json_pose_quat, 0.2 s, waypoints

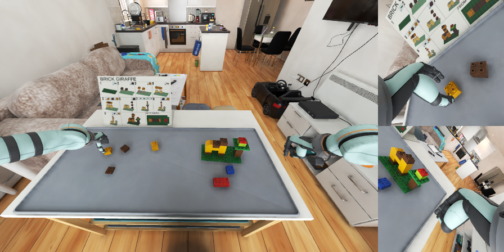R 459 -361 158, 1 0 -100, 99 10 1, 0, tips 17 37 68, 14 40 104, 5 37 62. L 577 413 53, -1 0 -100, -96 -28 1, 46, tips 13 -10 104, 18 -68 105, 3 -68 105. Base. Head 0 31. Camera 187 0 554, 73 0 -68, 0 -100 0
{"right": {"position": [0.459, -0.361, 0.158], "rotation": [0.001, 0.670, 0.742, 0.003], "gripper": 0.000, "thumb": [0.017, 0.037, 0.068], "index": [0.014, 0.040, 0.104], "middle": [0.005, 0.037, 0.062]}, "left": {"position": [0.577, 0.413, 0.053], "rotation": [0.002, 0.799, -0.602, -0.002], "gripper": 0.046, "thumb": [0.013, -0.010, 0.104], "index": [0.018, -0.068, 0.105], "middle": [0.003, -0.068, 0.105]}, "base": [0.000, 0.000, 0.000], "head": [-0.002, 0.549]}

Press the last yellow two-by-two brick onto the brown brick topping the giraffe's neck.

{"right": {"position": [0.459, -0.362, 0.158], "rotation": [-0.001, 0.673, 0.740, 0.002], "index": [0.014, 0.041, 0.105], "middle": [0.005, 0.036, 0.063]}, "left": {"position": [0.579, 0.413, 0.023], "rotation": [0.002, 0.799, -0.602, -0.001], "gripper": 0.023, "thumb": [0.013, -0.018, 0.104], "index": [0.018, -0.060, 0.106], "middle": [0.003, -0.060, 0.105]}, "base": [0.000, 0.000, 0.001]}
